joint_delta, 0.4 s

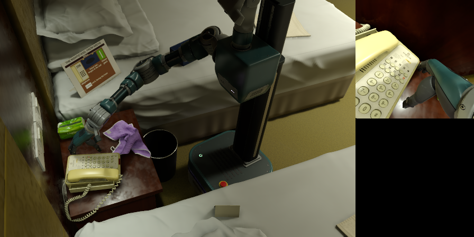R joints 56 29 -61 65 33 -66 53, 702 -189 34, -6 1 -100, 95 -30 -6, 96, tips 15 -10 123, 19 106 124, 4 104 125, -12 104 122, -28 103 103. Torso joints 442. Base. Camera 791 814 1212, -34 -60 -72, -87 49 -1

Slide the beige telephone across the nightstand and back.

R502497499497505504492500t500500500i507499500m500501500r500500500l500500500 B500500500
